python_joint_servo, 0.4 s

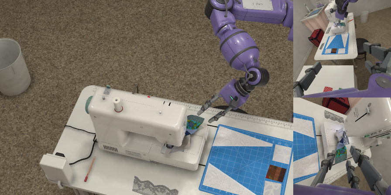R joints -26 108 61 121 56 -92 -117, 549 -497 897, 34 -64 -69, -41 -76 50, 41. L joints 78 75 -2 140 -78 70 2, 452 28 1012, 24 -76 -60, -97 -21 -11, 128. Torso joints 247. Camera 1544 -294 2432, -53 -24 -81, -29 95 -10
right.servo_j([-0.458, 1.892, 1.070, 2.118, 0.972, -1.610, -2.043])
right.gripper.move(0.041)
left.servo_j([1.355, 1.301, -0.039, 2.451, -1.354, 1.220, 0.030])
left.gripper.move(0.128)
torso.move(0.247)

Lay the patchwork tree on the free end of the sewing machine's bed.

right.servo_j([-0.409, 1.718, 1.233, 2.332, 1.017, -1.695, -1.984])
right.gripper.move(0.091)
left.servo_j([1.352, 1.300, -0.042, 2.452, -1.359, 1.219, 0.029])
torso.move(0.249)
